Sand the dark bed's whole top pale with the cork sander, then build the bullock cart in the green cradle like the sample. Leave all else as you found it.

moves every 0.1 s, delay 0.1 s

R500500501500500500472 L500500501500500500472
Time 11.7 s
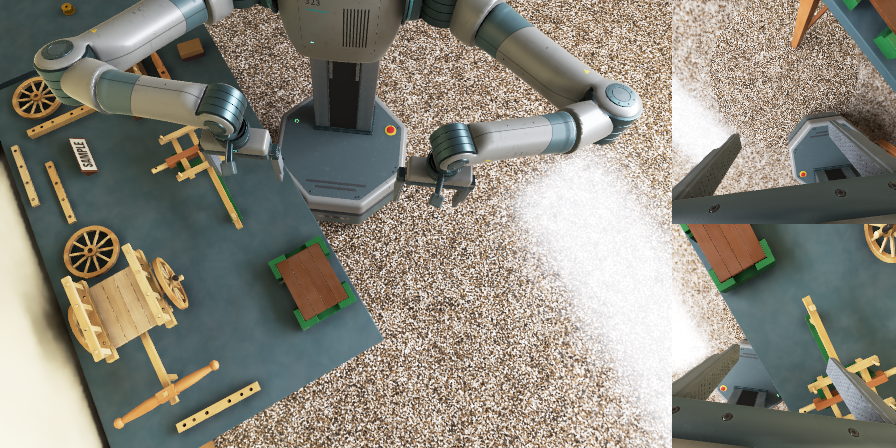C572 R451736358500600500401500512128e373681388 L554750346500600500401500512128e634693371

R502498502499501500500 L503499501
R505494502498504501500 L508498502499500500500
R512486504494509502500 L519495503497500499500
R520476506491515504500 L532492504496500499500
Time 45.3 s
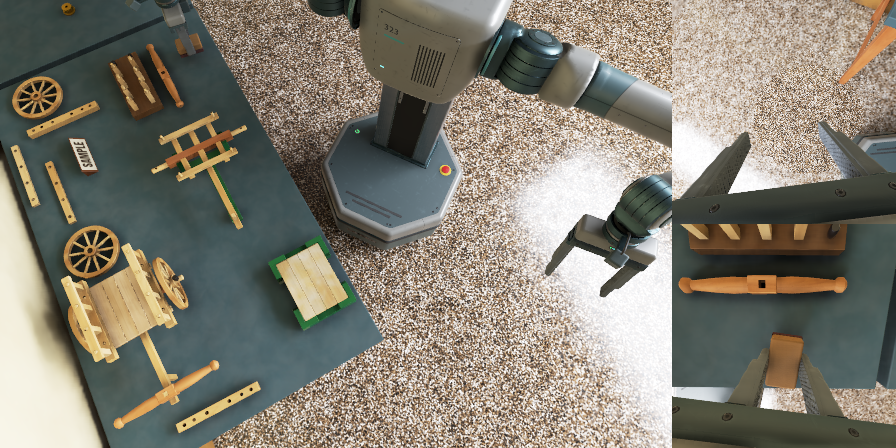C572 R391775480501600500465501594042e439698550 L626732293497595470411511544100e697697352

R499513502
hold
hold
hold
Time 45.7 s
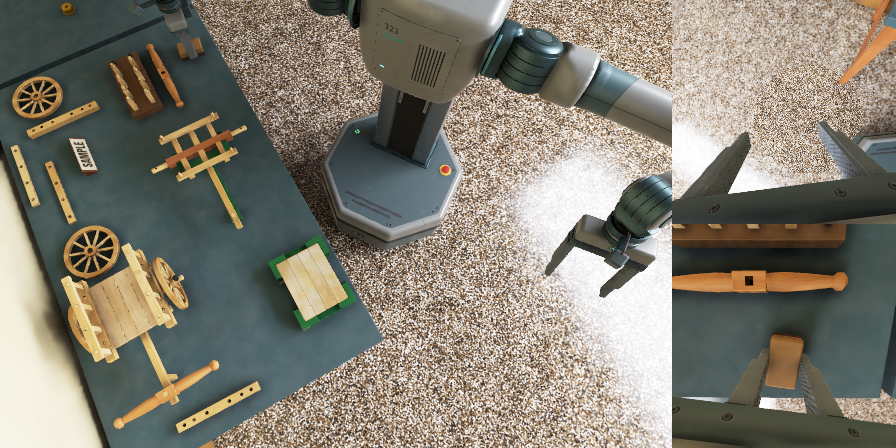C572 R391781481500600500465500594042e439699550 L626732293497595470411511544100e697696352

hold
hold
R501501500
R502501499
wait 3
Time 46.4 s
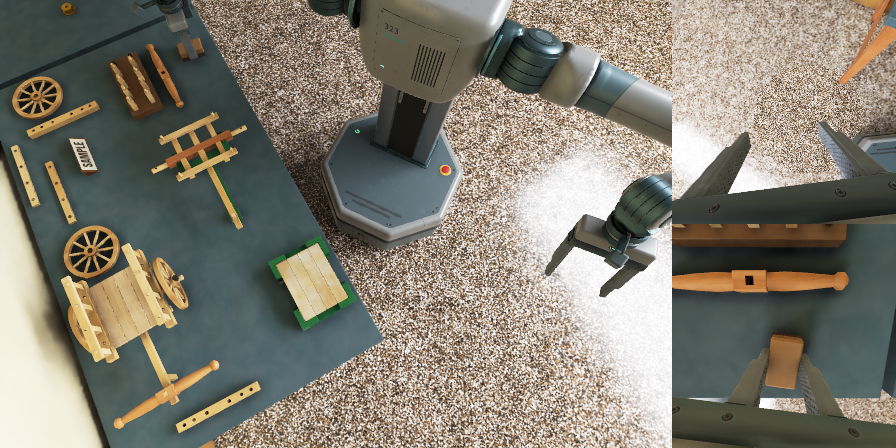C572 R391781481500600500465500594042e439699550 L626732293497595470411511544100e697696352

R500501500
hold
hold
R500501500500500500514
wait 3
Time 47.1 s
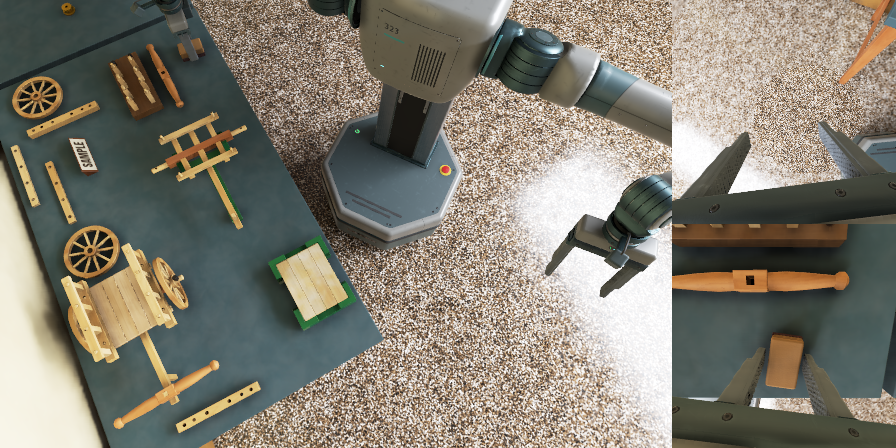C572 R391781481500600500465500594056e439699550 L626732293497595470411511544100e697696352

R500497500
R500492500
R500484500500501500500
R499477499500504500500
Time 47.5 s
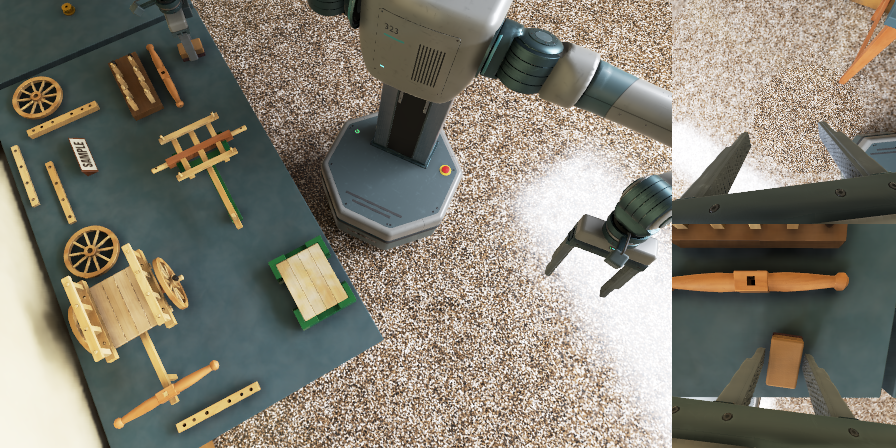C572 R391780481500600500465500594056e439699550 L626732293497595470411511544100e697696352

R496473496500510500500e498498499
R494475492500519500500e494500496
R489479487500528500500e487501491
R486484483500536500500e482500488
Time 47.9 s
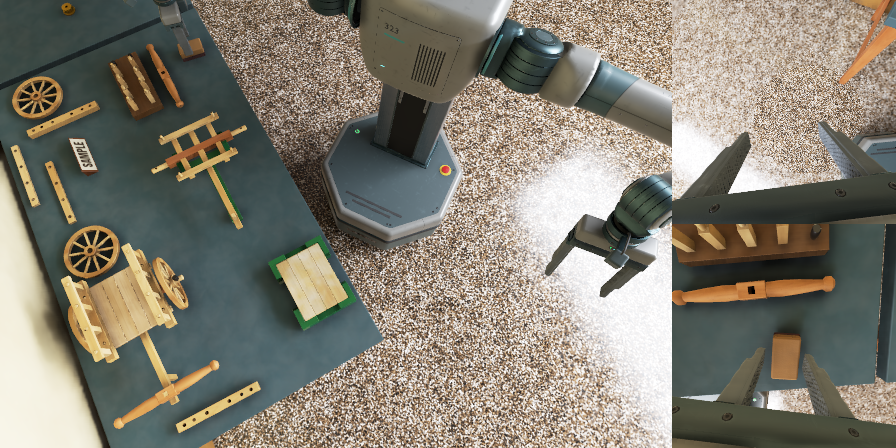C572 R390772480500600500476500597056e438698549 L626732293497595470411511544100e697696352

R483489479500541500500e478500484
R481494477500544500500e475500481
R479499476500545500500e473500478
R479502475500546500500e474502479
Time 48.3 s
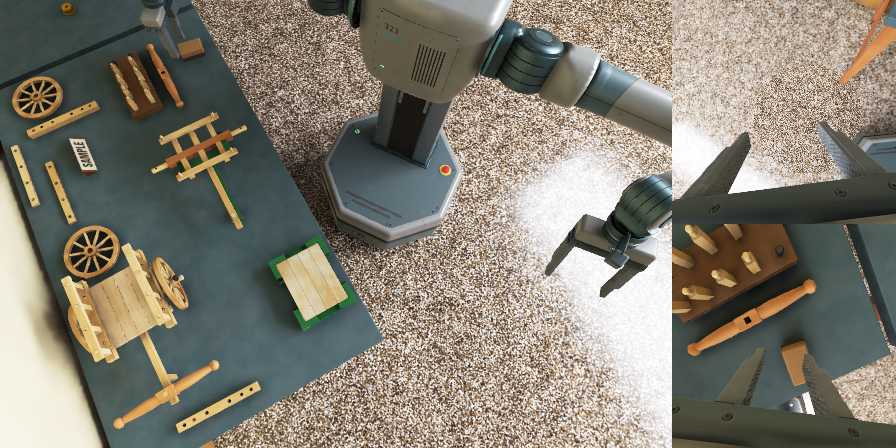C572 R385769473500600500518500598056e432698545 L626732293497595470411511544100e697696352

R479504475500546500500e474502477
R479505475500546500500e475502477
R480504476500544500500e477501478
R481503478500540501500e479501479
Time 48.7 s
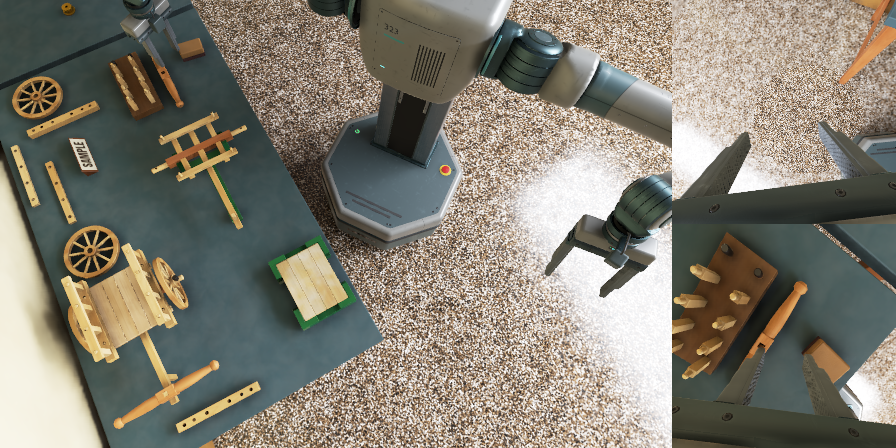C572 R378770466500600500562500579056e424698538 L626732293497595470411511544100e697696352

R485501481500533501500
R488500486500524501500
R492499491500516500500
hold
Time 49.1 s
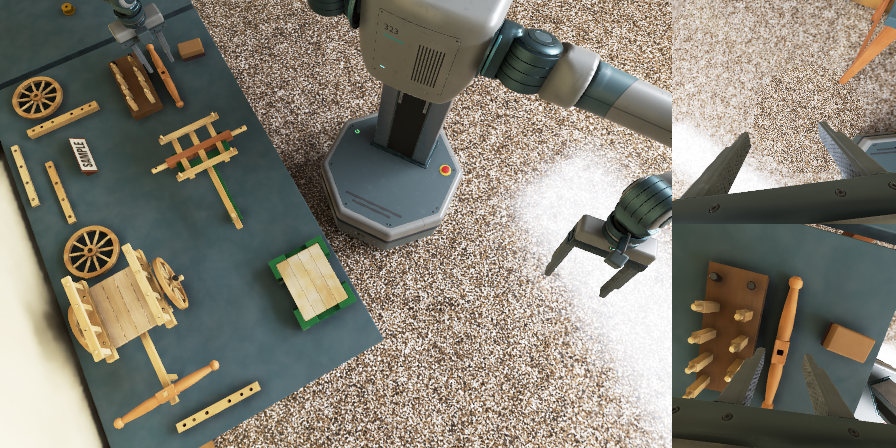C572 R373770460500600500585500553056e418698532 L625732293497595470411511544100e697696352

hold
R500500499
hold
hold
hold
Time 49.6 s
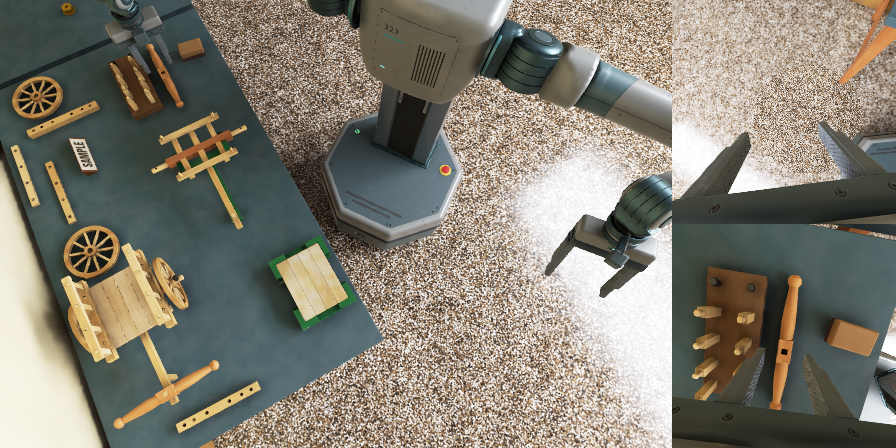C572 R373770459500600500587499549056e417698531 L626732293497595470411511544100e697696352

R501506501499500501484
R501512501
R501524501
R501531501
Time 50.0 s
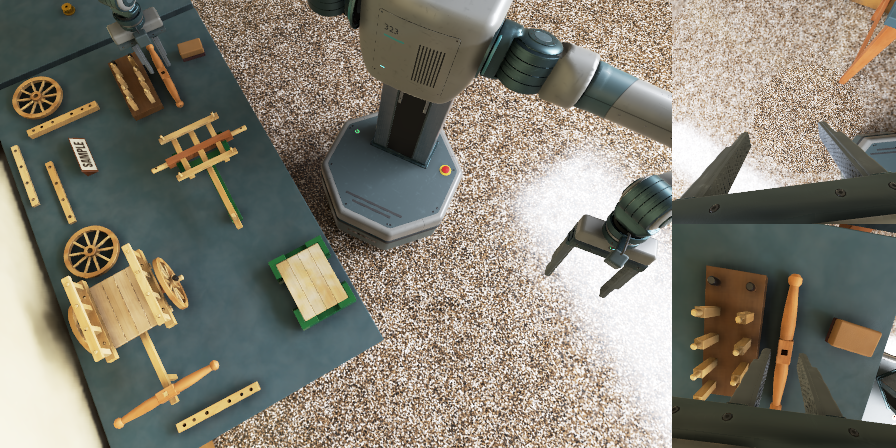C572 R373772459500600500587500549040e417698531 L626732293497595470411511544100e697696352

R501532500
R500526500e497503498
R500517500
R500509501
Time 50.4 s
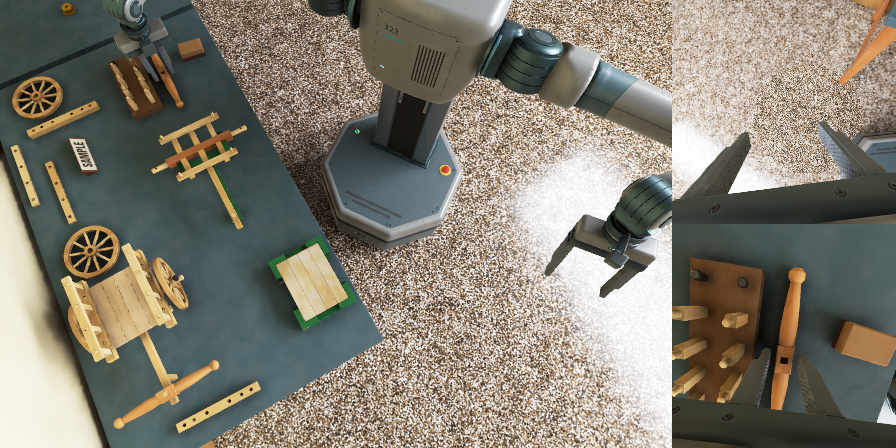C572 R373780459500600500587500549040e417698530 L625732293497595470411511544100e697696352

hold
hold
hold
R501500500500500500460
hold
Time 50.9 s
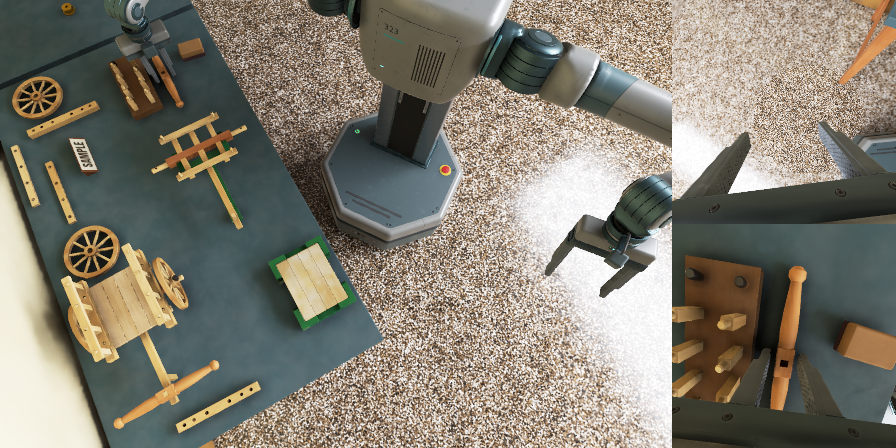C572 R373783459500600500587501549040e417699530 L626732293497595470411511544100e697696352

hold
hold
R500499501
R500493500
R501486499
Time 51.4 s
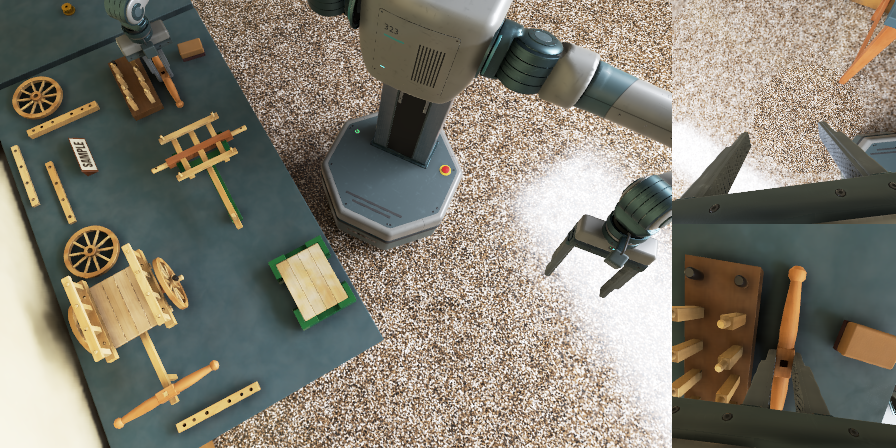C572 R373782459500600500587500549023e416699530 L626732293497595470411511544100e697696352

R505474493500499500500
R509464484500496500500
R517453470500491500500
R524447456500485500500e482502478
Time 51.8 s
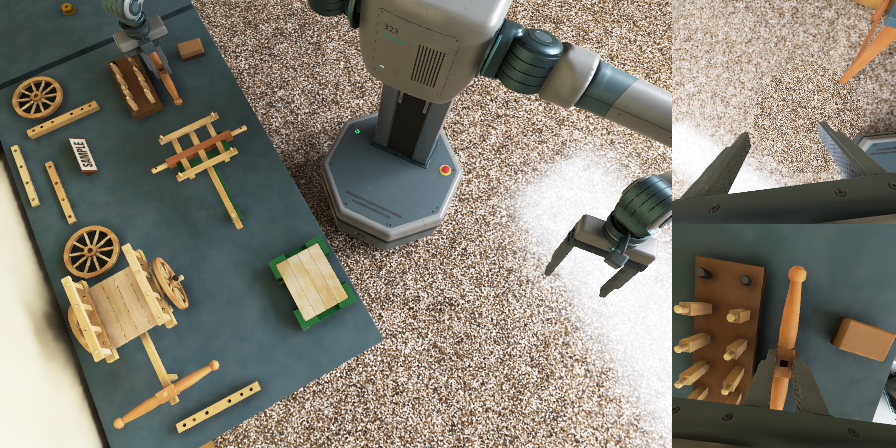C572 R374776458499600500587501550023e417698530 L625732293497595470411511544100e697696352

R531447445500479500500
R535451437501474500500
R539458432501472499500
R540464427500470499500
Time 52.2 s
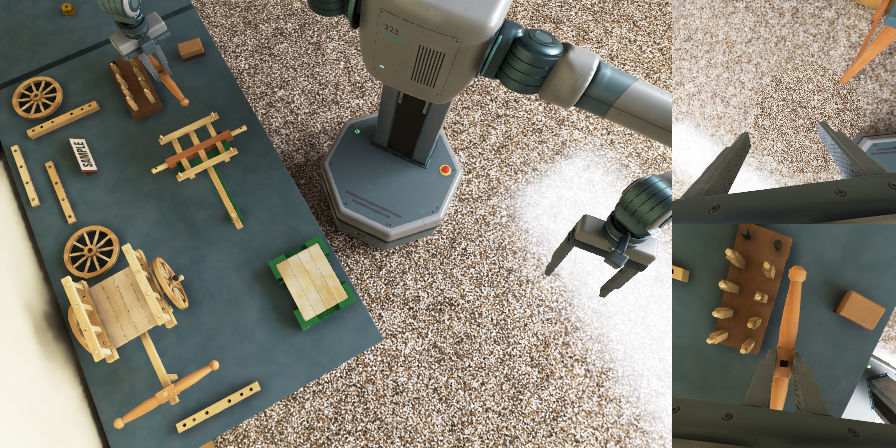C572 R382761443499600500576501565023e410699523 L626732293498595470411511544100e697697352

R542470425500470499500
R543475424500470500500
R544480423500470500500
R544484422500470500500e474493418
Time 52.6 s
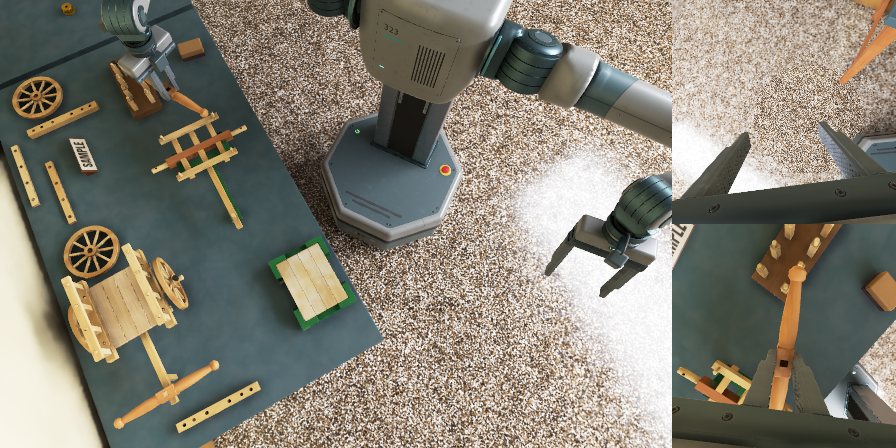C572 R394751420500600500552500585023e399698503 L625732293498595470411511544100e697697351

R544488421500469499500e478491413
R544491421499470499500
R544494420499470499500
R545498420499470500500
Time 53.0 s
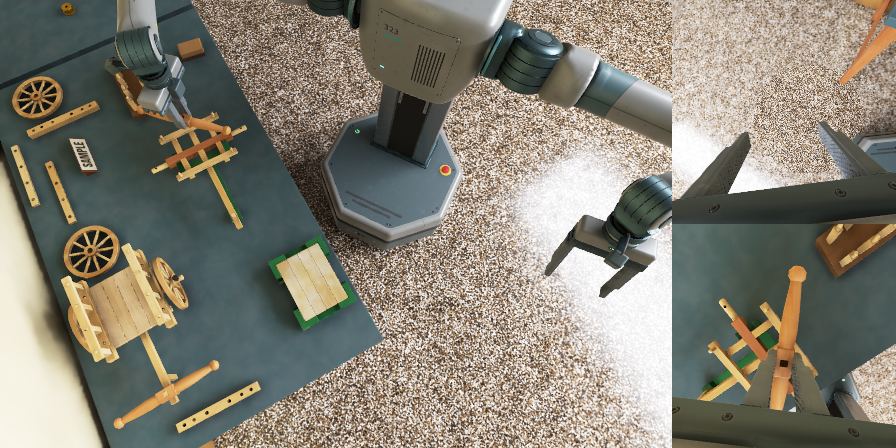C572 R407746396500600501523499597023e391696477 L625732293498595470411511544100e697696351

R545501420499470500500
R545504421499469500500e507498409
R545507421499470500500e513499410
R544510422499470500500e518501413
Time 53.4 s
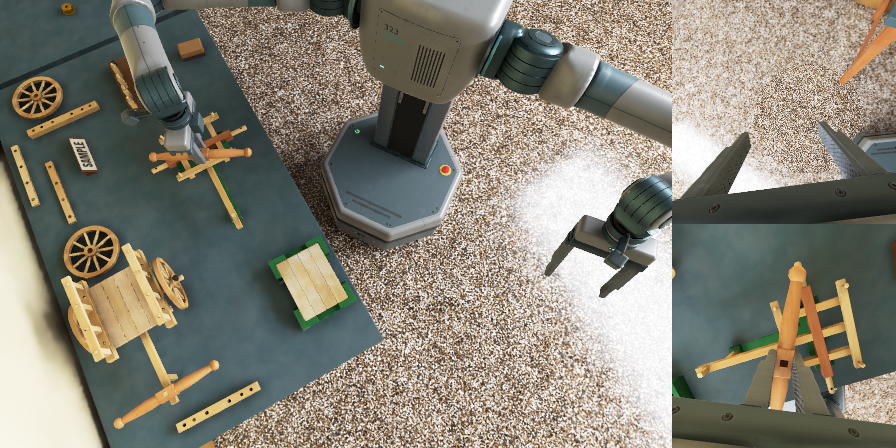C572 R420746372500600501491499600023e391695449 L625732293498595470411511544100e697696352

R541513428499472500500e521501421
R536515436499476500500e522503432
R528513451499482500500e519505448
R519510465499488500500e515504463
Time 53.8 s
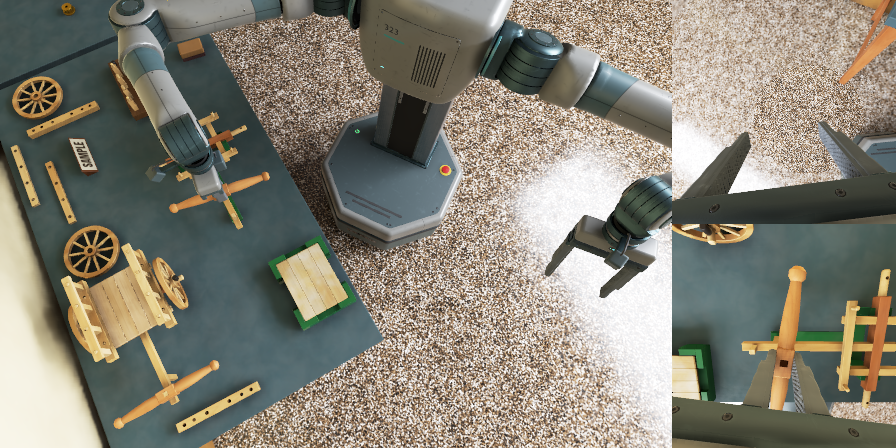C572 R432750349500600501462499592023e396695424 L626732293498595470411511544100e697696352

R511506480499493500500e509502479
Re504501491
hold
hold
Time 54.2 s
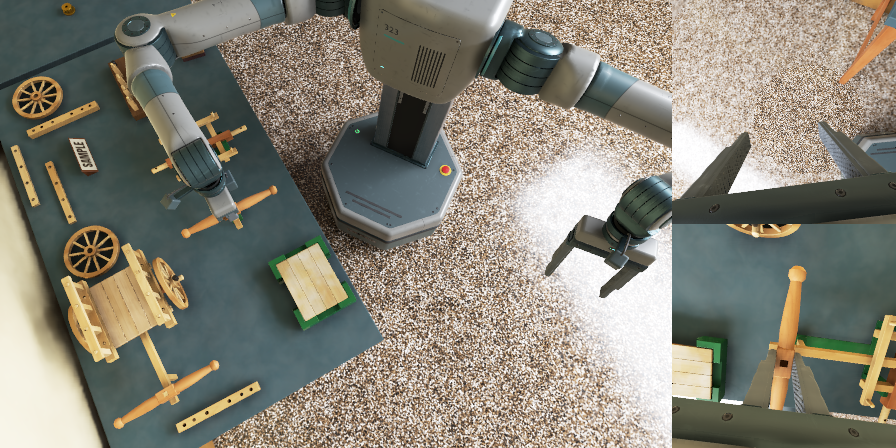C572 R437752340500600500452500588023e400696415 L626732293497595470411511544100e697696352

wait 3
R500499502
hold
R500499503
R500499502
hold
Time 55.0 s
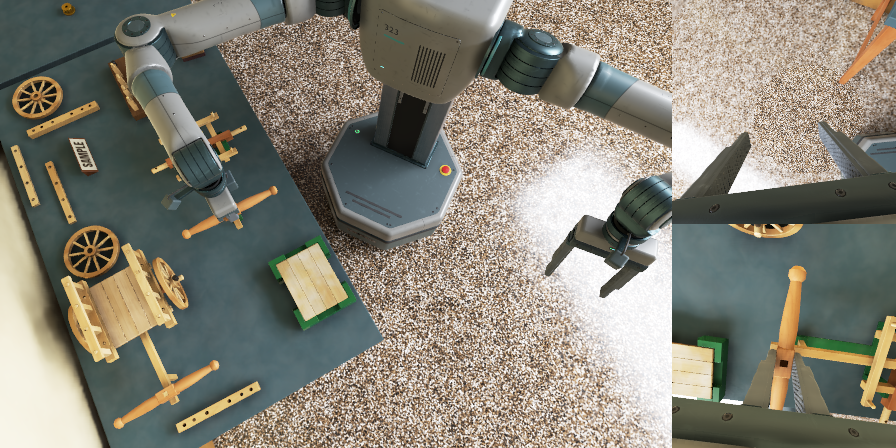C572 R437752340500600500452500588023e400696415 L626732293497595470411511544100e697696352

hold
R500504501
R500508501
R500511501
R500512501
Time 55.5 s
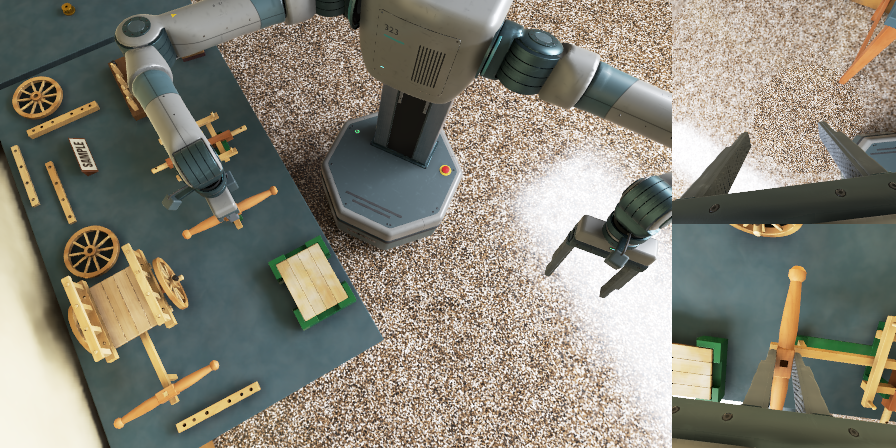C572 R437753340500600500452500588023e400696415 L626732293497595470411511544100e697696352

R500512501
R500513501
R500515501
R500518501
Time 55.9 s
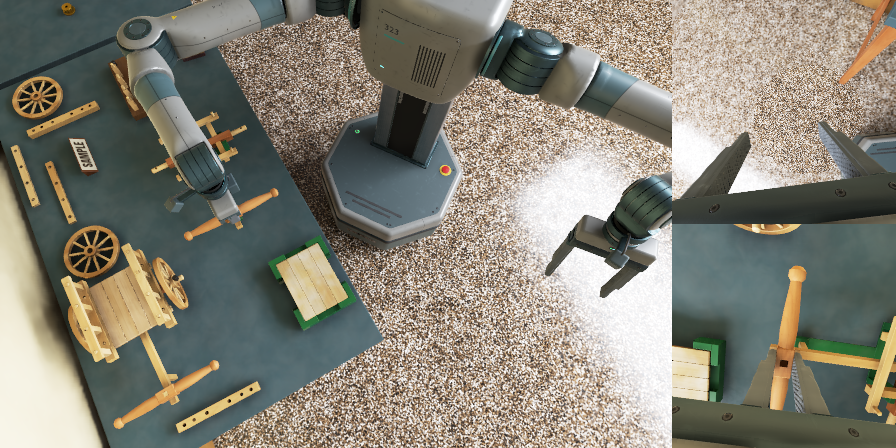C572 R437756340500600500452500588023e400698415 L626732293497595470411511544100e697696352

R500520501
R499522502
R499520502
R499518502
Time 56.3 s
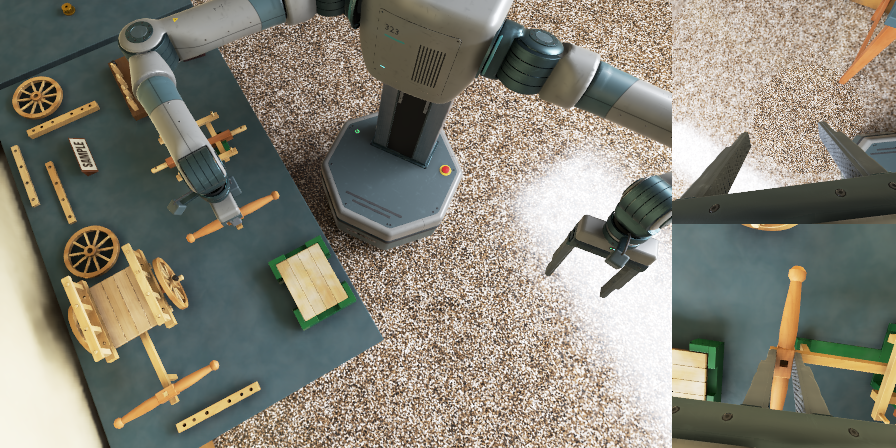C572 R438760339500600499452501588023e400700415 L626732293497595470411511544100e697696352

R499514502
hold
R499506502
R499502502
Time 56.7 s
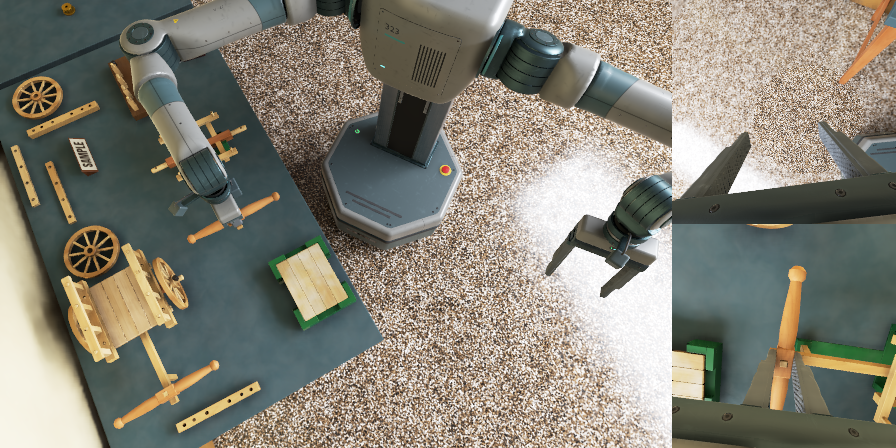C572 R438761339500600500452500588023e400701415 L626732293497595470411511544100e697696352

R499501502
hold
hold
hold
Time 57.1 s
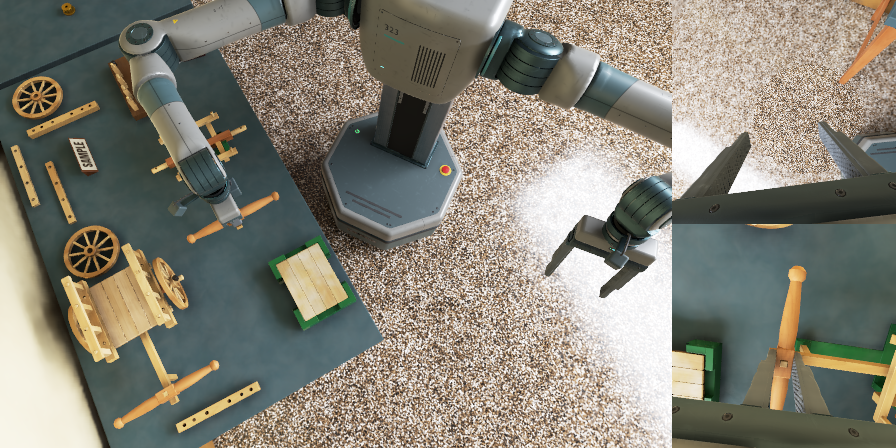C572 R437761340500600500452500588023e400701415 L626732293497595470411511544100e697696352

hold
R500501502500500500540
R500501502500500500540
R500501501500500500540
R500500501500500500540
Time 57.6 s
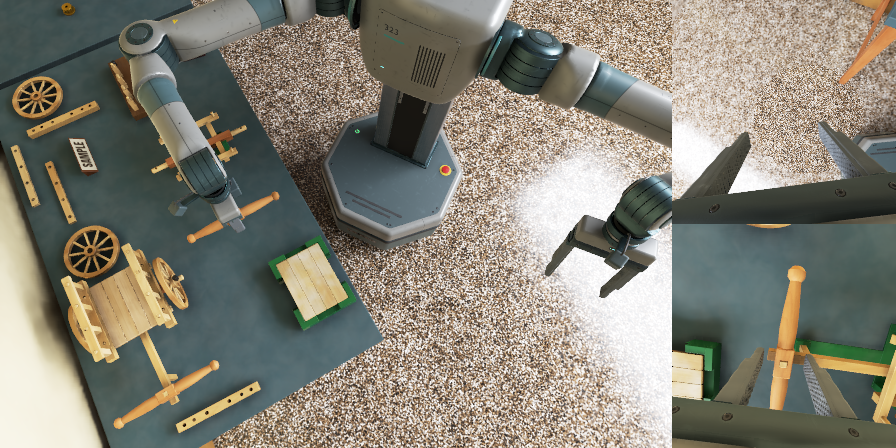C572 R437762340500600500452500588067e399701416 L626732293497595470411511544100e697696352

R500500501500500500540
R500500501500500500531
hold
hold
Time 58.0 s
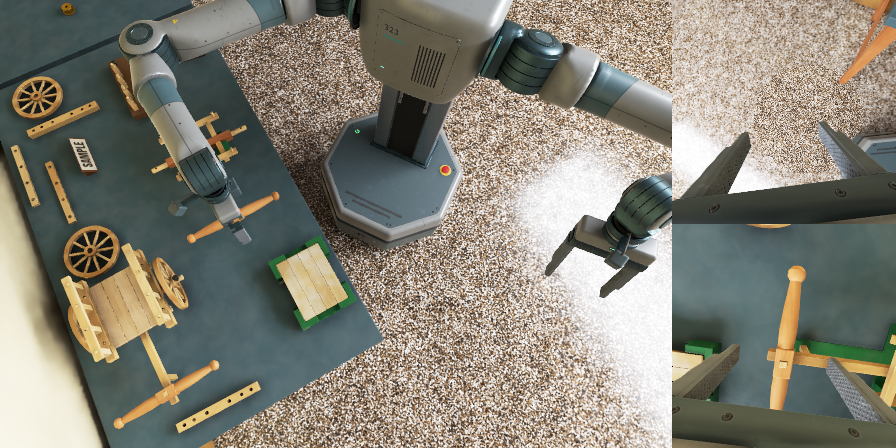C572 R437762340500600500452500588128e399701416 L626732293497595470411511544100e697696352

R500497501
R500491501
R501483501
R501476500
R506473496500503500500
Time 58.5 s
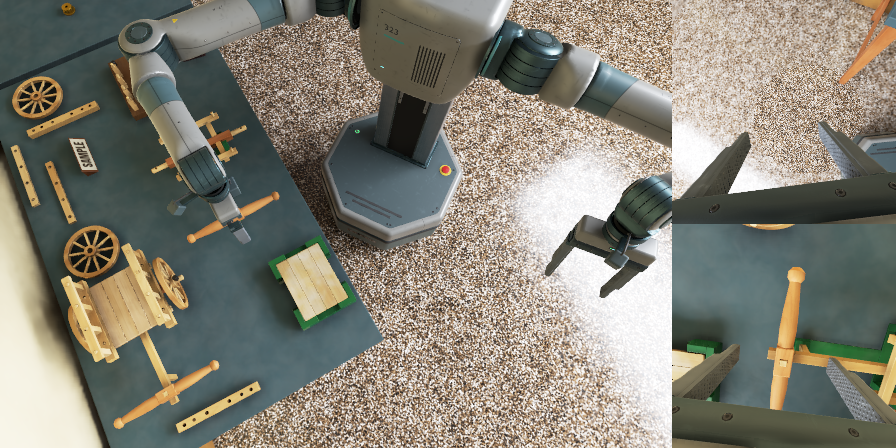C572 R437760340500600500452500588128e400700415 L626732293497595470411511544100e697696352

R514474490500508500500
R524480482500516500500
R534488475500526500500
R541496470500535501500
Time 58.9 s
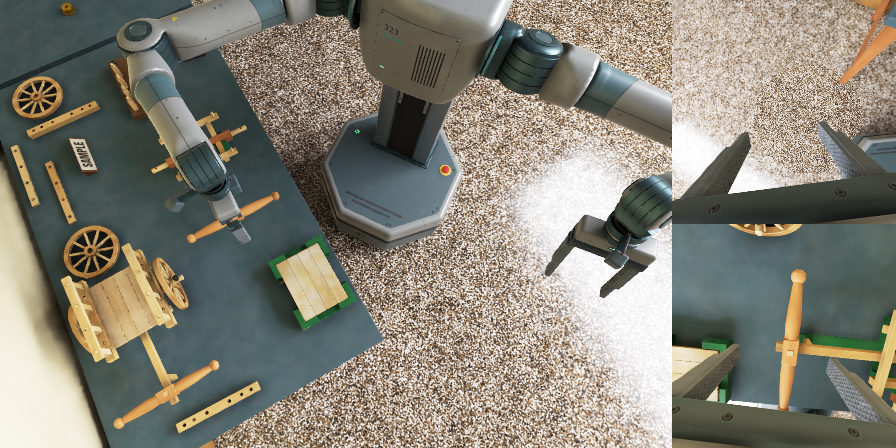C572 R440752337500600500458500591128e401696412 L626732293497595470411511544100e697696352

R545503467500542501500
R546509466500546500500
R547512465499547500500
R547515465499548500500e534503457
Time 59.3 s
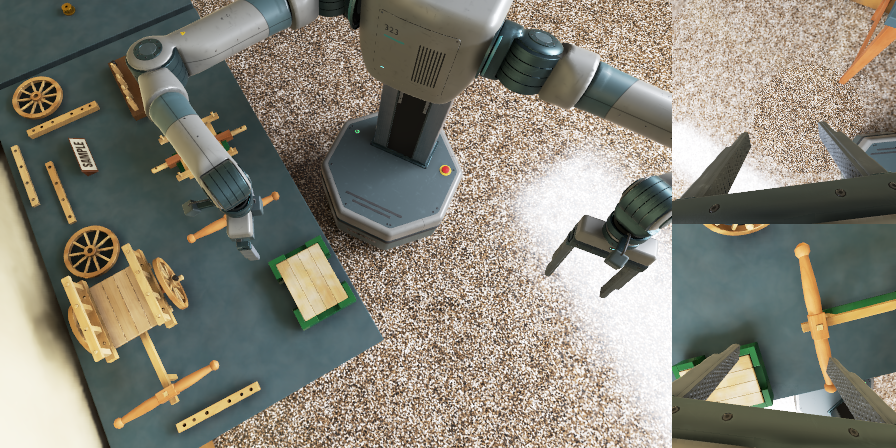C572 R453752327500600501496499600128e409695399 L626732293497595470411511544100e697696352

R547516465499547500500
R547516465499548500500
R547516465499548500500
R545515466499546500500
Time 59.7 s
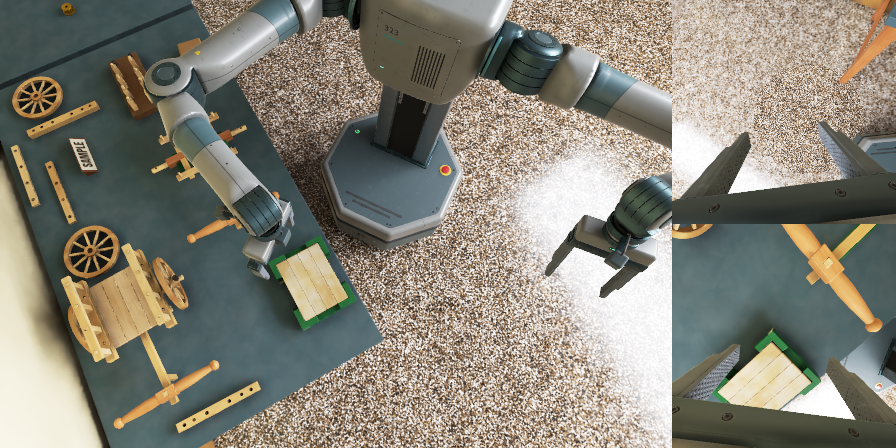C572 R467756316500600501544500590128e420697386 L626732293497595470411511544100e697697352

R542513469499542500500
R535510473499535500500
R528507480499526500500
R518505487499517500500
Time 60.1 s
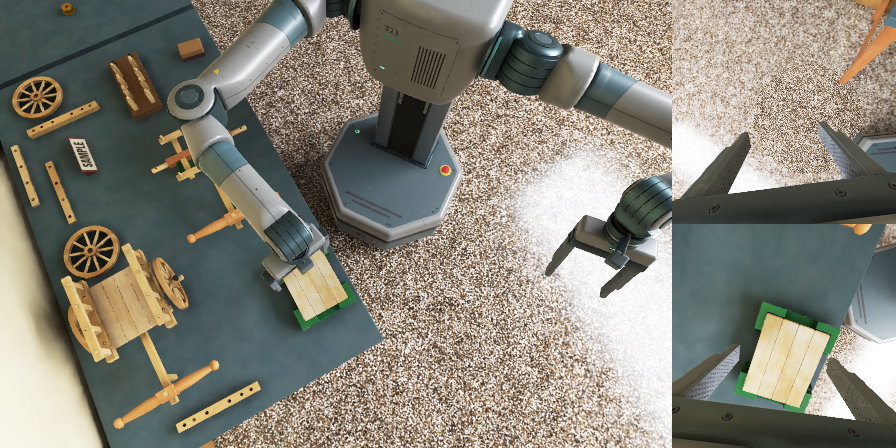C572 R480760306500600501579500561128e431698375 L626732293497595470411511544100e697697351

R510502493
R504501498
hold
hold
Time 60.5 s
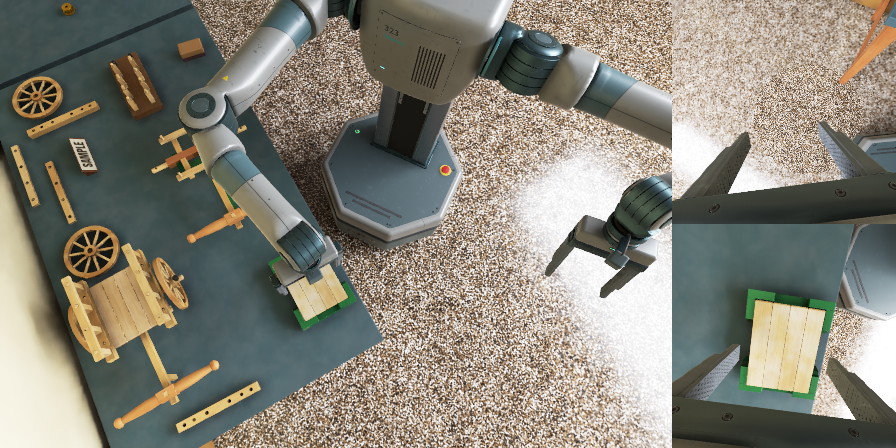C572 R485762303500600500587500549128e436699372 L626732293497595470411511544100e697697352

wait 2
R500507500
R500515500
R500529500
R500538500
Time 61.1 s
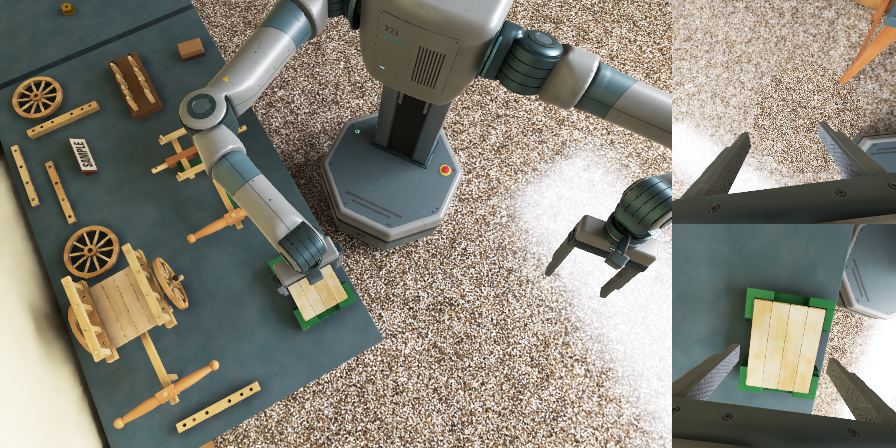C572 R485763302500600500588500548128e436700372 L626732293497595470411511544100e697697352

R500538501
R500532501
R499520501
hold
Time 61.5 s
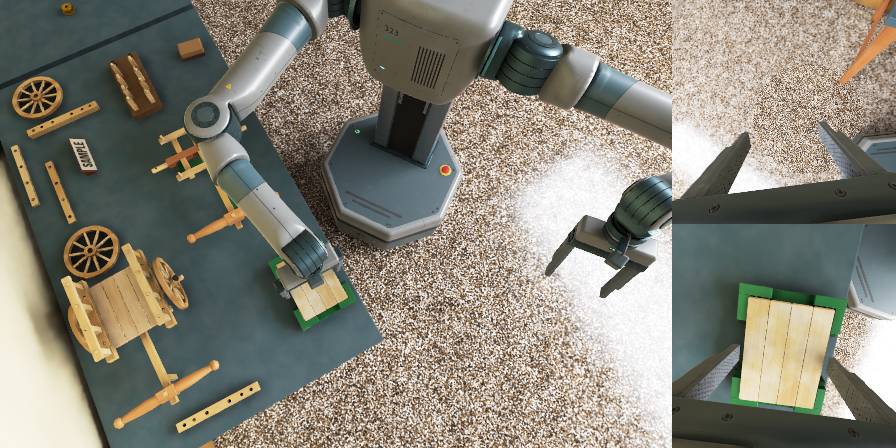C572 R485774302500600500587500548128e436706372 L626732293497595470411511544100e697697352

hold
hold
hold
R500500501500500500460
R500499501500500500460
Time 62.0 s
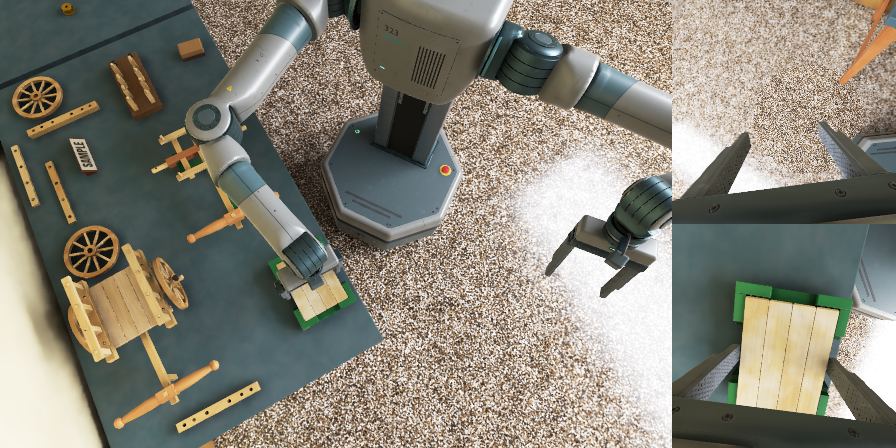C572 R485777302500600500588500548128e436708372 L626732293497595470411511544100e697697352

R500499501500500500460
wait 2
R500500501500500500490
R500499501500500500490
R500494501500500500490
R499488501
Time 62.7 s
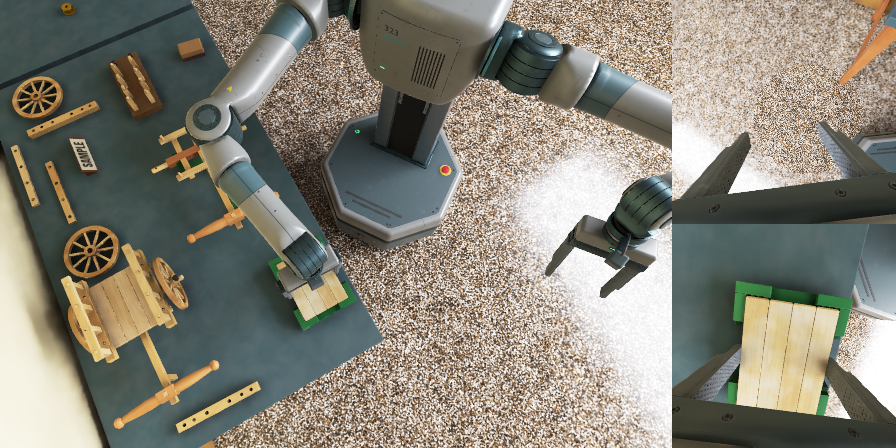C572 R485777302500600500588500548119e437708372 L626732293497595470411511544100e697697352

R499479502
R498472503
R493467509
R486464517
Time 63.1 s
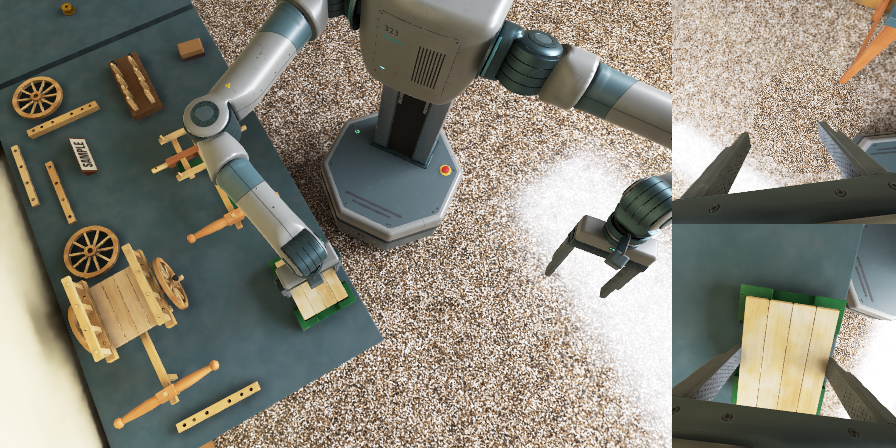C572 R485771302500600500587500548119e436705372 L626732293497595470411511544100e697697352

R475461529
R465460542
R457463552
R451468558
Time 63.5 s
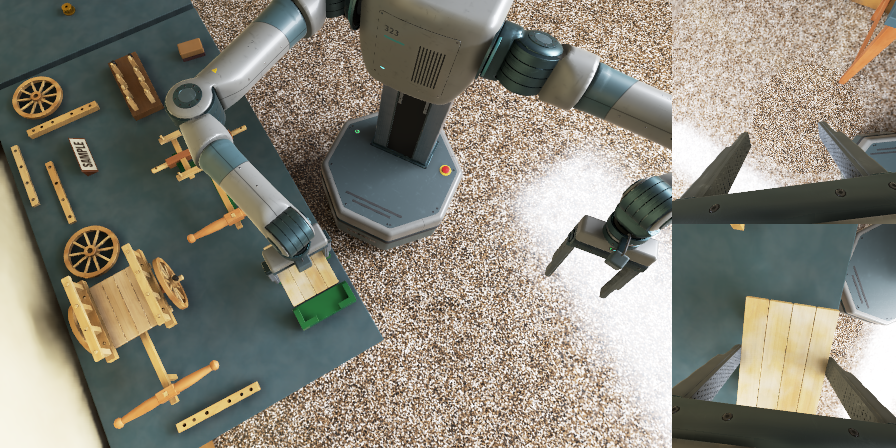C572 R478759311499600500587501548119e429699377 L626732293497596470411511544100e697697352

R448474562
R446478564
R445483566
R444486567
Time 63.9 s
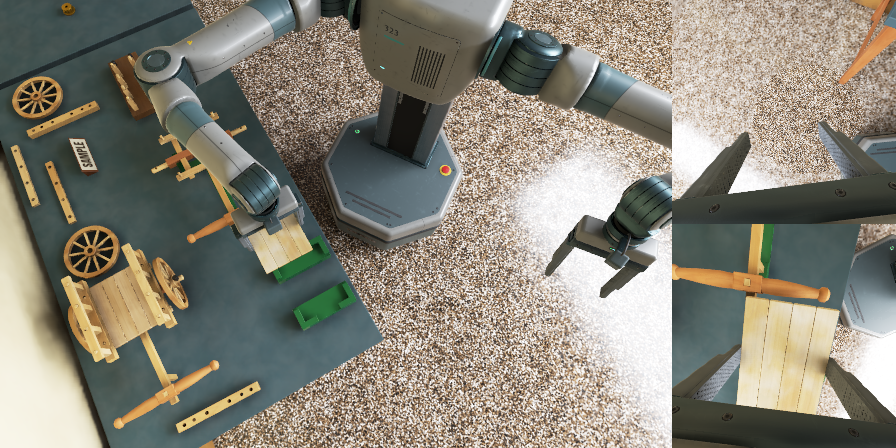C572 R462751329500600499587501548119e413695393 L626732293497595470411511544100e697697352

R444490567e459495573
R444493567
R444496567
R444498567
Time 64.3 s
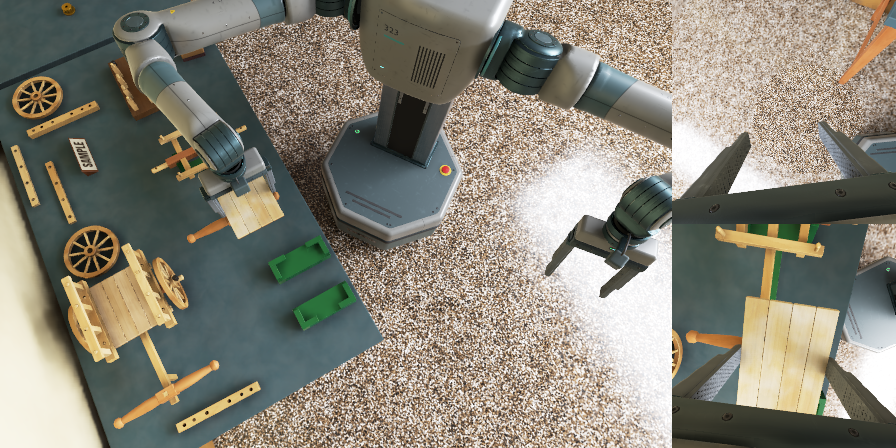C572 R445748348500600499587501548119e400693415 L626732293497595470411511544100e697697352

R444501567
R444504566
R445508566
R447511564e492506583
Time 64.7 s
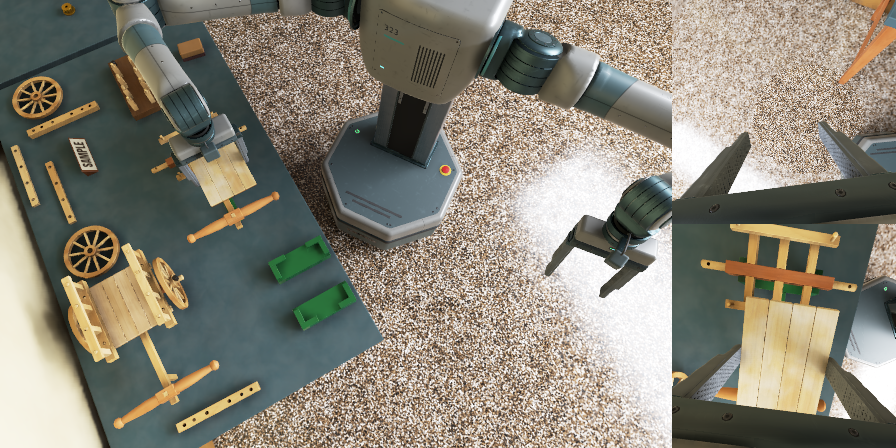C572 R428748368500600500587500549119e392695440 L626732293497595470411511544100e697697352

R452516559e497505575
R459519551
R470519538
R480517525
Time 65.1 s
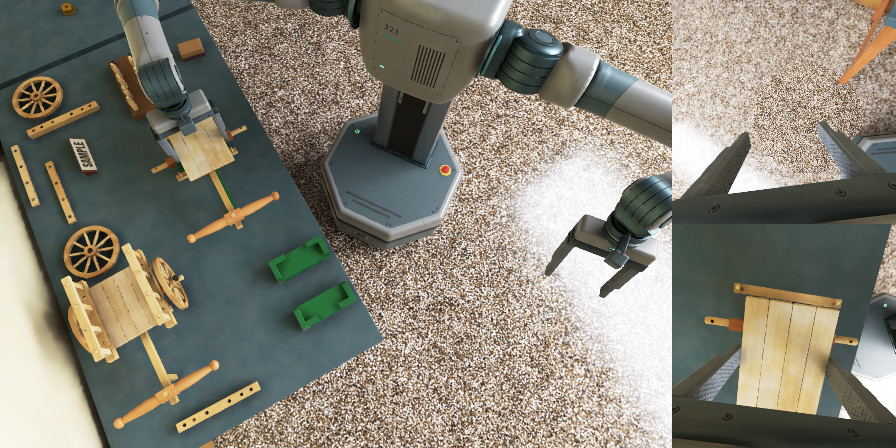C572 R414753385500600500587500548119e390697464 L626732293497595470411511544100e697696352

R489511513
hold
hold
hold
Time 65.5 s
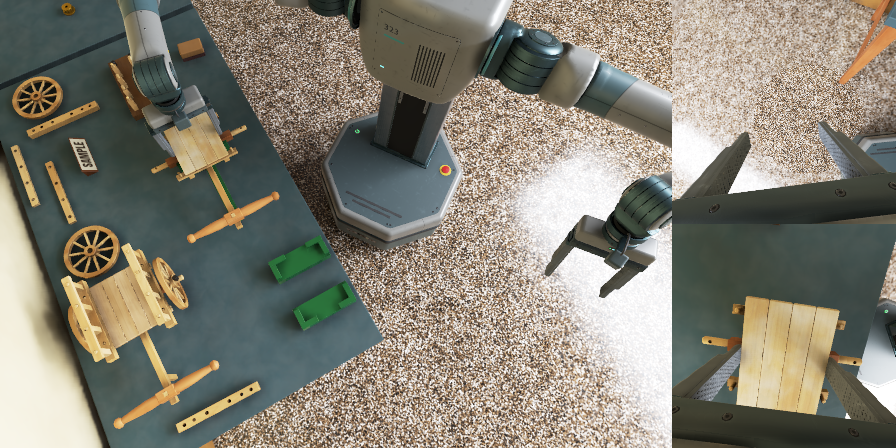C572 R410757390500600500587500548119e391698472 L626732293497595470411511544100e697696352

hold
R500504501
R500508501
R500511501
R500511500
R500510501
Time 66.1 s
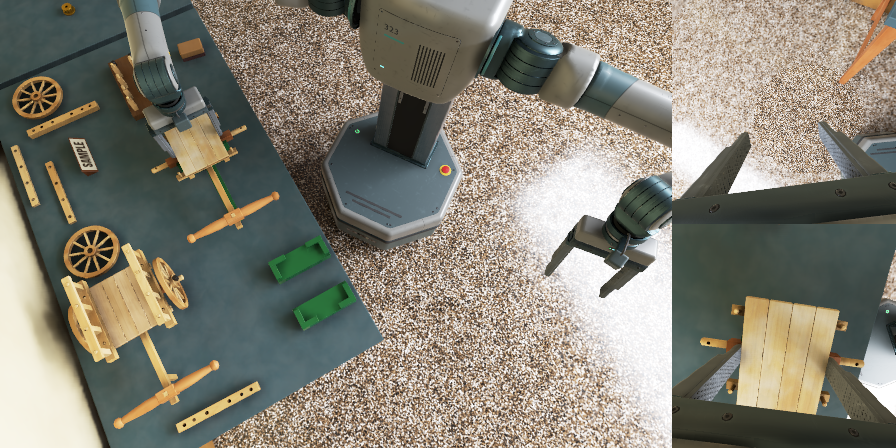C572 R410758390500600500588500548119e391699472 L625732293497595470411511544100e697696352

R501509501
R501506501
hold
R500502501
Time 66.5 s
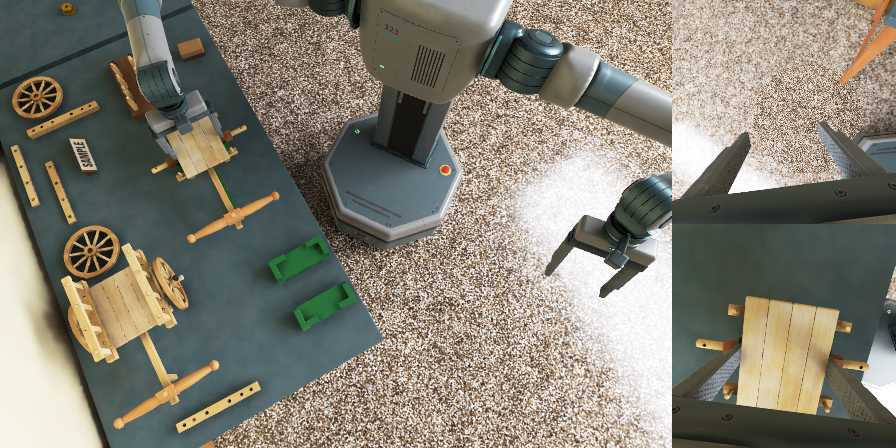C572 R410761390500600500587500548119e391700472 L625732293497595470411511544100e697696352

hold
hold
R500500501
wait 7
R500500501500500500510
hold
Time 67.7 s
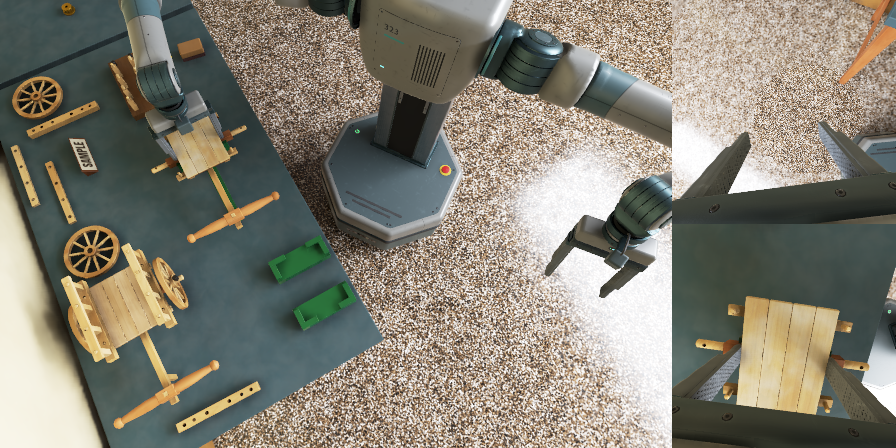C572 R410761390500600500587500548119e391700472 L626732293497595470411511544100e697696352

hold
hold
R501499501
R501495501
R501489501
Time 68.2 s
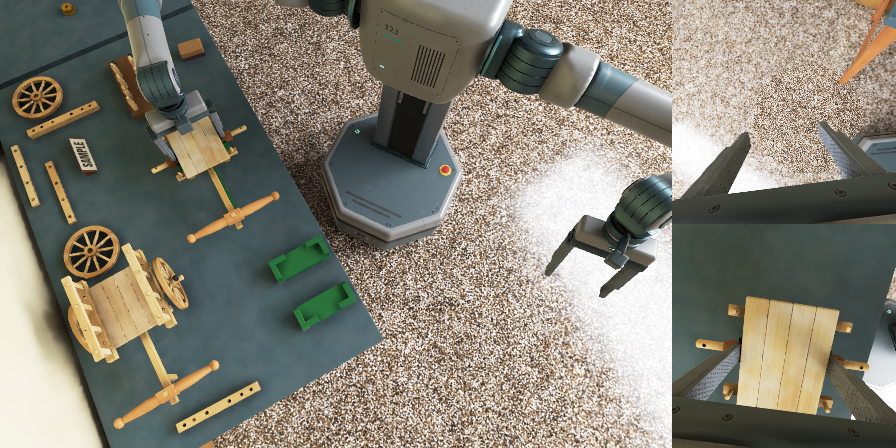C572 R410761390500600500587500548128e391700472 L625732293497595470411511544100e697696352

R501481500
R501476498
R502475491500499500500
R503477480500496500500
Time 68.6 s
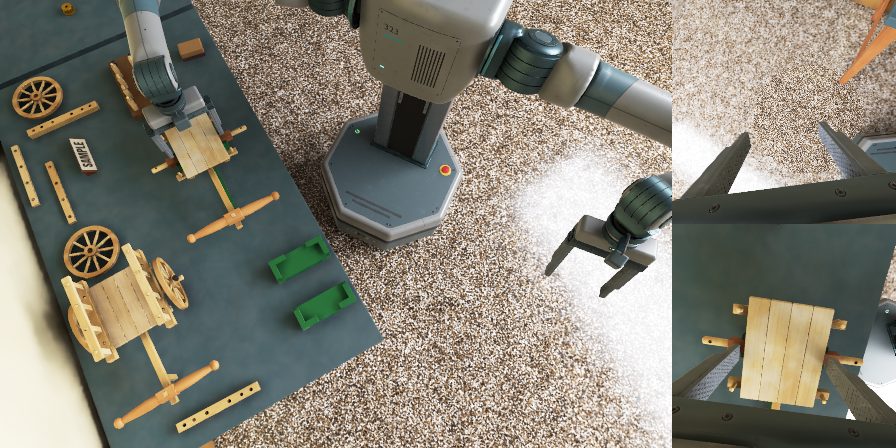C572 R410756389500600500587500548128e391699471 L626732293497595470411511544100e697696352

R506480463500488500500
R508482447500479500500
R511485433500470500500
R513489424500463500500e506494423
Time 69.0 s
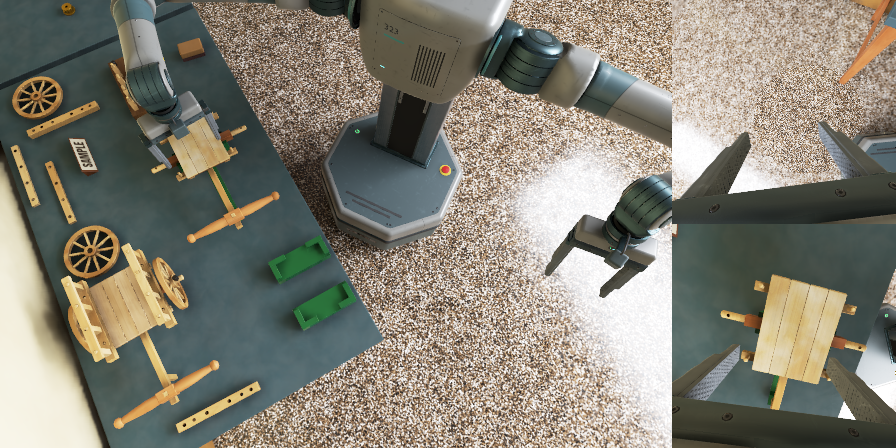C572 R411750378500600500580500560128e390697461 L626732293498595470411511544100e697696352

R514493420500459500500e511493420
R514496418499457500500
R513499417499457500500
R513501417499457500500
